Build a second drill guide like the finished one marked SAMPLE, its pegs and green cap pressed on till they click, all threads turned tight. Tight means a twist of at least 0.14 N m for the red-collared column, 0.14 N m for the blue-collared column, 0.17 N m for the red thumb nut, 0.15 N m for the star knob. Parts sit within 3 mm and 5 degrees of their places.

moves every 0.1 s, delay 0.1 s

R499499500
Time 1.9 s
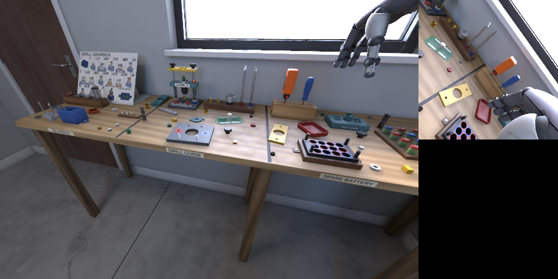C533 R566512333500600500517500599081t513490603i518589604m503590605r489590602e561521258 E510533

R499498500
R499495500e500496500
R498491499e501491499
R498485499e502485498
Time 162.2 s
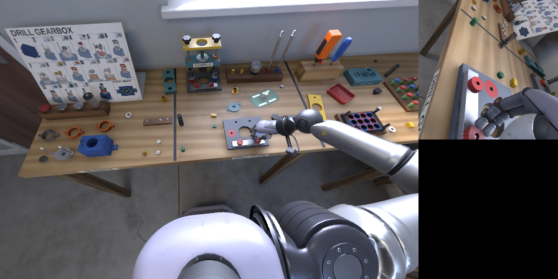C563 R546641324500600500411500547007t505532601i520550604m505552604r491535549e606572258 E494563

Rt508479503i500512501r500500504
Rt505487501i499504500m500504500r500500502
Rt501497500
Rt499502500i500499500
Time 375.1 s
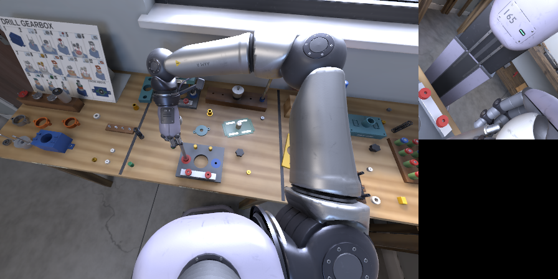C563 R475607306500600500494500400002t511532604i520549605m505544603r492536547e542545309 E494563

R501499498500549500500t508515494i498490496e542502492
R500499498500549500500
R500499498500549500500
R500499498500549500500
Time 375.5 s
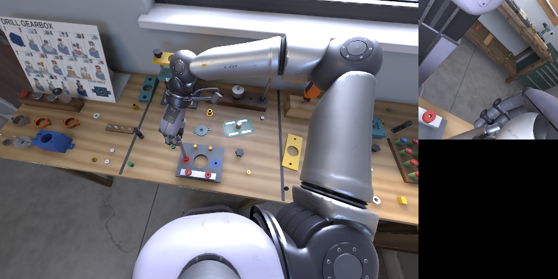C563 R475607306501600500450501414002t511532604i520548605m505544603r492536547e554545307 E494563

R500499498500549501500
R500499498499544501500
R499499498499530501500
R499499498
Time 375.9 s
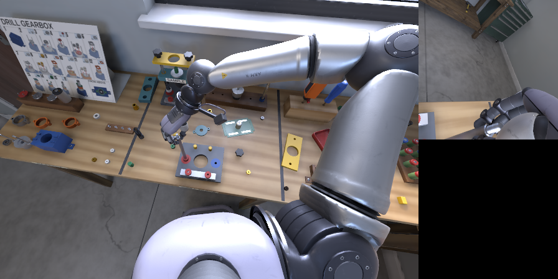C563 R475607306501600500410501456002t511532604i520549605m505544603r492536547e562538301 E494563

hold
hold
R499499498500501500500
hold
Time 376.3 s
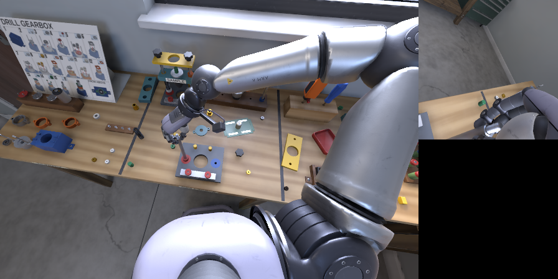C563 R475607306500600499405500469002t511532604i520549605m505544603r492536547e563535299 E494563

hold
Rt505509497i499494498m500499500
Rt501502500i500499500m500499500
Rt500499500i500501500m500501500
Rt500498500i500503500m500503500
Rt501497500i500504500m500504500
Rt501494500i500507500m500508501r500499501
Rt502486500i500511500m500516501r500499504
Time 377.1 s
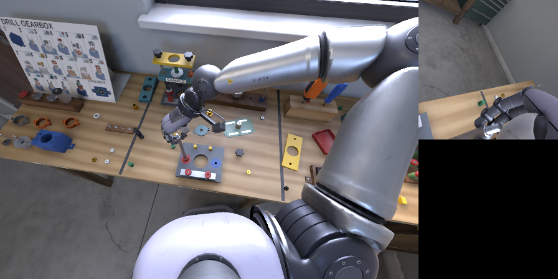C563 R475607306500600499405500469008t511529604i520551605m505547604r492536547e563535299 E494563

Rt501489500i500508500m500515501r500499505
Ri500505500m501509501r500500505
Rr500499505
Ri500501500
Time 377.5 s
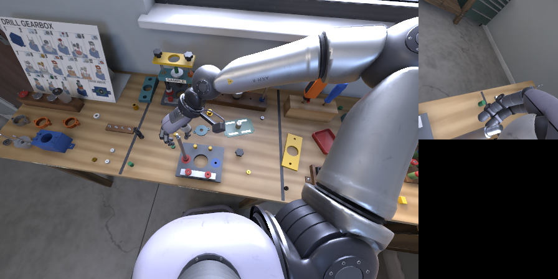C563 R475607306500600499405500469032t512517604i520561605m505562605r492535552e563535299 E494563

hold
R499500500496499498500r500500501
R498501502486495494500e492520515
R497504504475489489500e480539527
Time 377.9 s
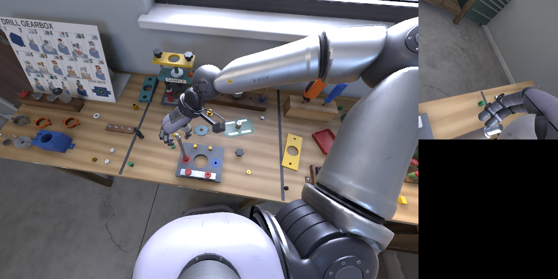C563 R476607306501600499405500469033t512516604i520562605m506562605r492534555e563535300 E494563

R495511505465480484500e463560537
R494521505464471482500e445570537
R495532501474462485500e438562528
R496541498486457491500e435551518
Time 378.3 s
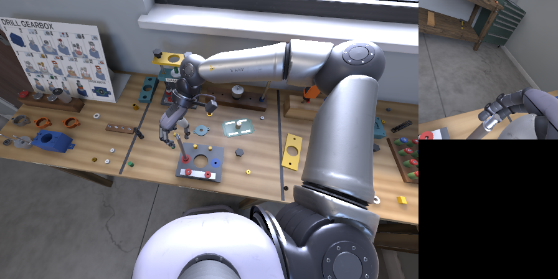C563 R475610307518594470412502452033t512516604i520562605m506562605r492534555e553551309 E494563

R497548496495456496500
R498554495498460499500
R499560496500468499500
R499561497500478500500
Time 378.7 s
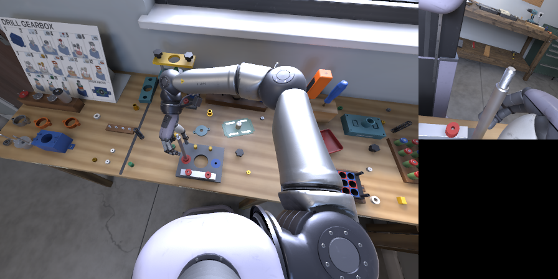C563 R475624307539588472443500418033t512516604i520562605m506562605r492534555e534566314 E494563

R500556498
R500545499
R501528499501498500500
hold
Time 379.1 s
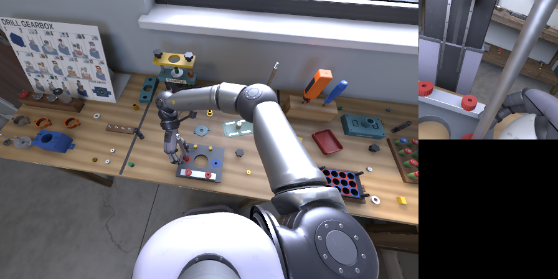C563 R475643306544588480459499409033t512516604i520562605m506562605r492534555e525576312 E494563

hold
hold
Rt500503500i500498500m500498500
Rt500511500i500490500m500489500
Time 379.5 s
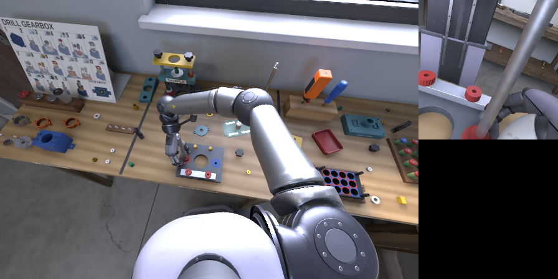C563 R475646306544588481460500408033t512516604i520562605m506562605r492534555e524578312 E494563

Rt500512500i500489500
Rt501506499i500498500m499497499
Rt502514495i499495498m499495497r500500498
Rt503524490i498491496m499490495
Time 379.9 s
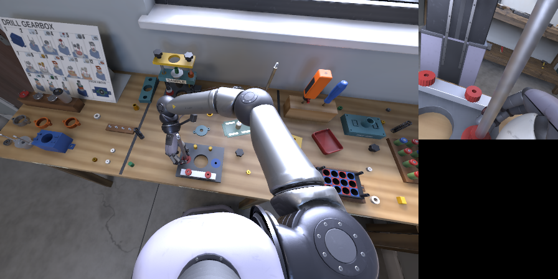C563 R475646306544588481460500408018t512524605i520555605m506555605r492534555e524578312 E494563

R499500499500501500500t502520493i499491497m499491497r500500497
R499500500500507500500t501516495i499492498
R498500501500514500500t502517494r500500498
R499500502500520500500t502521492i498491497m500491497r500500498
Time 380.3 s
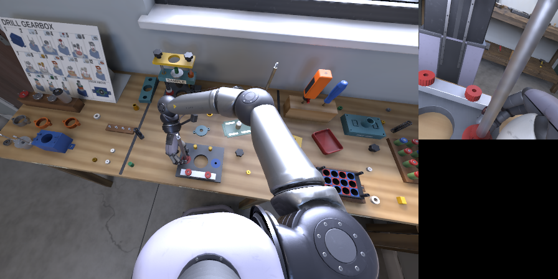C563 R475646306543588479457500410015t512526604i520553605m505554604r492534552e525578312 E494563

R499500502500524500500t502523490i498489496m500490496r500500498
R499500502500525500500t502524490m500489496r500500498
R499500502500526500500r500500498
R500500502501526500500r500501498
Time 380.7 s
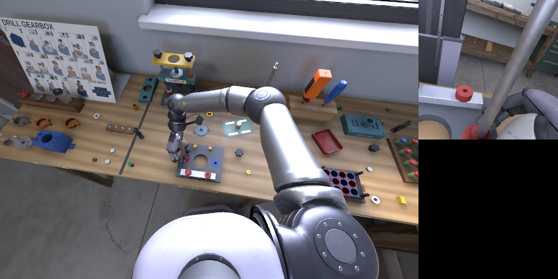C563 R475646307537588469436500423015t512526604i520553605m506554604r492534550e531578313 E494563

R500500501500526499500
R499500501500520499500
Rr500501499
hold
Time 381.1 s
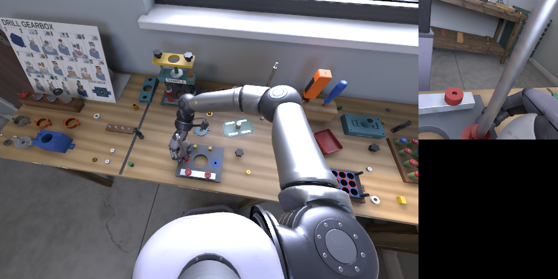C563 R475646307529587461419500441015t512526604i520553605m506554604r492535548e540577314 E494563

hold
hold
R499500501501509500500
R499500501501517500500
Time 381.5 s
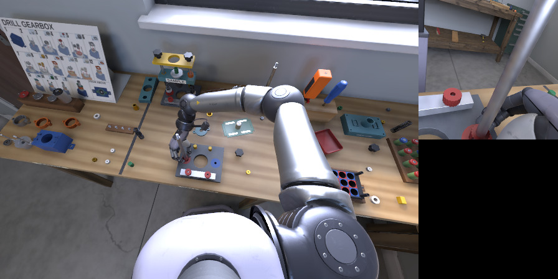C563 R475646307528587460417500444015t512526604i520553605m506554604r492536547e541577313 E494563

R500500501501523500500
R500500501500524500500
R499500501500518500500
hold
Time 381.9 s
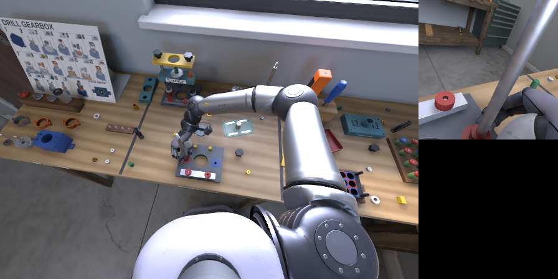C563 R475646307518588455407500463015t512526604i520553605m506554604r492536547e548576313 E494563

hold
R498500501500502500500
hold
hold
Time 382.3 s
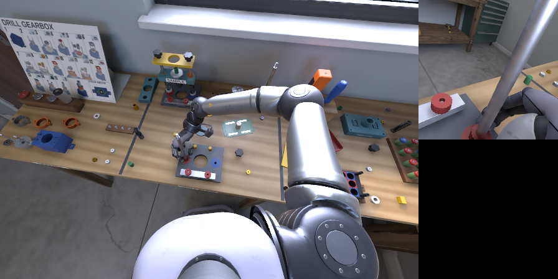C563 R475646307515588454405500469015t512526604i520553605m506554604r492536547e551575312 E494563

Rt502518493i499491497m499492497
Rt501506498i500497499m500497499
Rt500499500i500501500m500501500
Rt500498500i500502500m500502500
Rt500498500i499504500m500504500
Rt500498500m500504500
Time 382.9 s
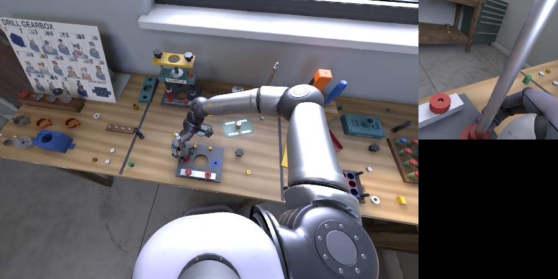C563 R475646307515588454405500470019t512523604i520555605m506555604r492536547e551575312 E494563

hold
Ri501500500m500503501
R499499499500499500500i500499500
R499499499500492500500m500502501
R498500499500485500500m500502501
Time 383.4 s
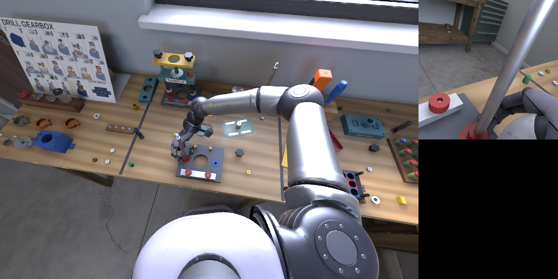C563 R475646307515588454405500469023t512522604i520557605m506558604r492536547e551575312 E494563

R498500499500479500500
R497500498500476500500
R498500498500474500500
R498500497500474499500
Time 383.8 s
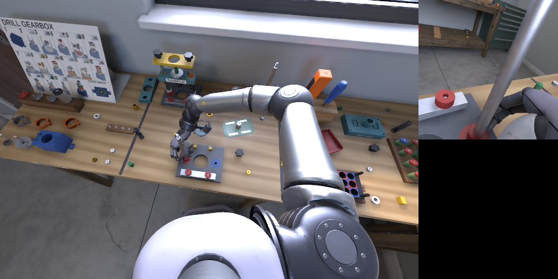C563 R475646307523588458412500452023t512522604i520557605m506559605r492536547e545576313 E494563

R498500497500474499500
R498500498500475500500
R498500498500475500500
R498500498500475500500
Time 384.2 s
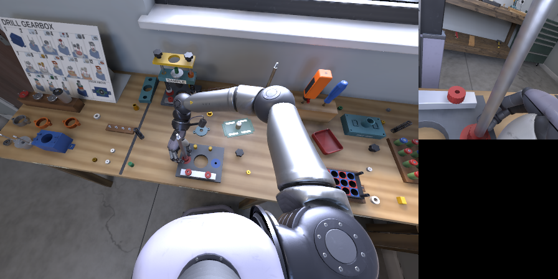C563 R475646307534588466429500429023t512522604i520557605m506559605r492536547e536578313 E494563

R499500497500474500500
R499500497500475500500
R499500498501481500500
hold
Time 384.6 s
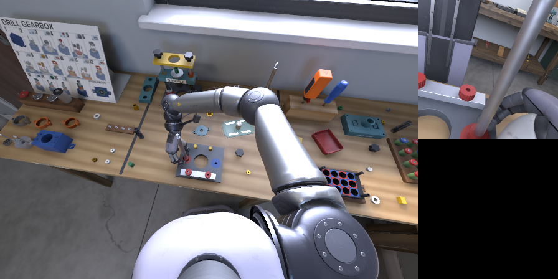C563 R475646307542588476451499413023t512522604i520557605m506559605r492536547e527578313 E494563

Rm500501500
hold
hold
R500500499t500503501i500498501m499498501r500498508
